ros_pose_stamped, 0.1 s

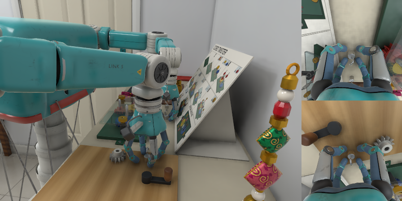R 485 -213 21, 0 1 -100, -57 82 0, 36, tips 0 -25 123, 26 0 123, 0 25 123, -25 0 123. L 477 55 12, 0 0 -100, -59 -81 0, 34, tips 0 24 123, 24 0 123, 0 -24 123, -23 0 123. Base. Camera 595 -604 314, -24 91 -34, 96 27 3
right_pose: {position: {x: 0.4847, y: -0.2132, z: 0.0205}, orientation: {x: -0.301, y: 0.954, z: 0.002, w: 0.002}}
right_gripper: {position: 0.0361}
right_thumb: {thumb_x: 0.0000, thumb_y: -0.0246, thumb_z: 0.1230}
right_index: {index_x: 0.0259, index_y: 0.0000, index_z: 0.1232}
right_middle: {middle_x: 0.0000, middle_y: 0.0250, middle_z: 0.1232}
right_ring: {ring_x: -0.0248, ring_y: 0.0000, ring_z: 0.1234}
left_pose: {position: {x: 0.4773, y: 0.0547, z: 0.0125}, orientation: {x: 0.951, y: -0.308, z: -0.002, w: 0.000}}
left_gripper: {position: 0.0340}
left_thumb: {thumb_x: 0.0000, thumb_y: 0.0237, thumb_z: 0.1231}
left_index: {index_x: 0.0239, index_y: 0.0000, index_z: 0.1227}
left_middle: {middle_x: 0.0000, middle_y: -0.0237, middle_z: 0.1228}
left_ring: {ring_x: -0.0231, ring_y: 0.0000, ring_z: 0.1232}
base: {forward: 0.0000, left: 0.0000, turn_left: 0.000}

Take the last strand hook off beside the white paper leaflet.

right_pose: {position: {x: 0.4842, y: -0.2136, z: 0.0260}, orientation: {x: -0.301, y: 0.954, z: 0.002, w: 0.002}}
right_gripper: {position: 0.0346}
right_thumb: {thumb_x: 0.0000, thumb_y: -0.0250, thumb_z: 0.1230}
right_index: {index_x: 0.0239, index_y: 0.0000, index_z: 0.1232}
right_middle: {middle_x: 0.0000, middle_y: 0.0232, middle_z: 0.1227}
right_ring: {ring_x: -0.0242, ring_y: 0.0000, ring_z: 0.1233}
left_pose: {position: {x: 0.4777, y: 0.0538, z: 0.0149}, orientation: {x: 0.951, y: -0.308, z: -0.002, w: 0.000}}
left_gripper: {position: 0.0349}
left_thumb: {thumb_x: 0.0000, thumb_y: 0.0237, thumb_z: 0.1230}
left_index: {index_x: 0.0245, index_y: 0.0000, index_z: 0.1227}
left_middle: {middle_x: 0.0000, middle_y: -0.0241, middle_z: 0.1228}
left_ring: {ring_x: -0.0240, ring_y: 0.0000, ring_z: 0.1234}
base: {forward: 0.0001, left: 0.0000, turn_left: 0.000}
